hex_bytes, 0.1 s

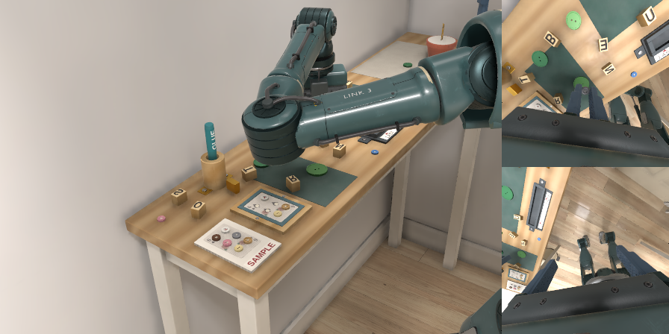R 476 330 1034, 0 100 0, 100 0 2, 110. L 104 531 997, 2 100 1, 100 -2 3, 15. Base. Camera 1508, -3 53 85, 100 6 0

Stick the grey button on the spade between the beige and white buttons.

80080080080080080000084D6E37FD7FF806673E93800800800
